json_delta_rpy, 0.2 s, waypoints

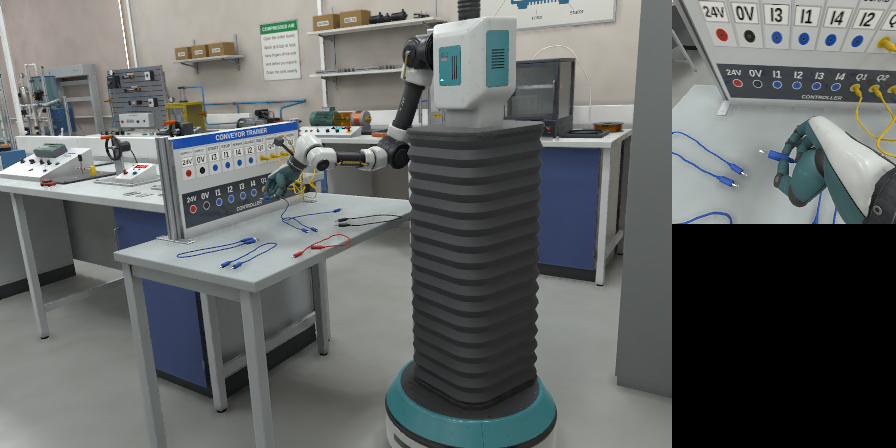R 477 -417 889, 51 13 -85, 6 -99 -12, 0, tips 17 35 106, 19 56 107, 6 45 62, -10 43 56, -22 42 50. Base. Camera 1284 1204 1256, -53 -81 -25, -83 56 -6

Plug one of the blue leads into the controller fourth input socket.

{"arm": {"position": {"x": -13.4, "y": -19.3, "z": 1.3}, "rotation": {"roll": 1.9, "pitch": 1.4, "yaw": -10.5}, "thumb": {"thumb_x": 1.0, "thumb_y": 5.0, "thumb_z": -2.0}, "index": {"index_x": 1.0, "index_y": -5.0, "index_z": -2.0}, "middle": {"middle_x": 0.0, "middle_y": -0.8, "middle_z": 0.5}, "ring": {"ring_x": -0.5, "ring_y": -0.5, "ring_z": 0.5}, "little": {"little_x": 0.6, "little_y": -0.8, "little_z": 0.5}}, "base": {"forward": -0.4, "left": -0.2, "turn_left": 0.0}}
